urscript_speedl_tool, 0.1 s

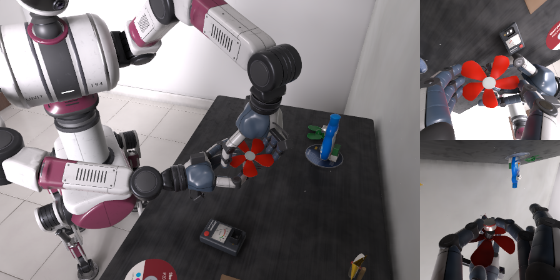R 77 509 566, 97 1 26, -26 0 97, 16, tips 0 -19 143, 23 77 145, 0 15 146, -23 77 145. L 84 472 561, -11 98 16, -90 -3 -43, 98, tips 0 62 145, 23 -57 146, 0 -55 147, -23 -56 146. Camera 686, -1 61 79, 100 1 0

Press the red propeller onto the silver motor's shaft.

speedl(in_tool([0.000, 0.000, 0.000, 0.00, 0.00, 0.00]), a=5) # right
rq_move(252) # right
set_thumb([0.000, 0.000, 0.000]) # right
set_index([0.000, 0.000, 0.000]) # right
set_middle([0.000, 0.000, 0.000]) # right
set_ring([0.000, 0.000, 0.000]) # right
speedl(in_tool([0.000, 0.000, 0.000, 0.00, 0.00, 0.00]), a=5) # left
rq_move(86) # left
set_thumb([0.000, 0.000, 0.000]) # left
set_index([0.000, 0.000, 0.000]) # left
set_middle([0.000, 0.000, 0.000]) # left
set_ring([0.000, 0.000, 0.000]) # left
